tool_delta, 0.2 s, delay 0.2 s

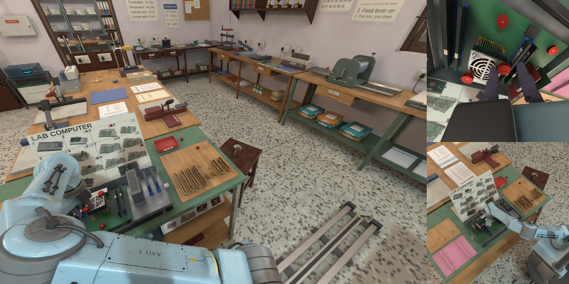R -464 567 345, 0 100 0, -37 0 -93, 30. Base. Camera 668, 0 62 79, 100 0 0

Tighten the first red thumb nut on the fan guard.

R500501490500500499499 B500500500
